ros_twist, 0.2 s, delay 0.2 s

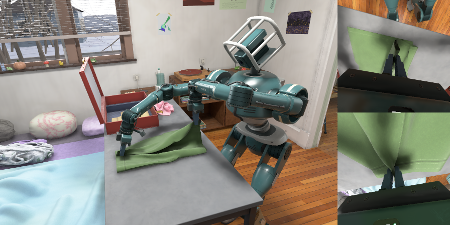R 674 -305 27, 29 -11 -95, 34 94 -1, 8. L 292 -150 138, 0 0 -100, 35 94 1, 8. Base. Camera 1015 629 666, -53 -75 -40, -81 59 -5

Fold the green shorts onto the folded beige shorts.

right_twist: {linear: {x: -0.013, y: -0.036, z: 0.000}, angular: {x: 0.00, y: 0.00, z: 0.00}}
right_gripper: {position: 0.044}
left_twist: {linear: {x: 0.000, y: 0.000, z: 0.000}, angular: {x: 0.00, y: 0.00, z: 0.00}}
left_gripper: {position: 0.004}
cmd_vel: {linear: {x: 0.000, y: 0.000}, angular: {z: 0.00}}
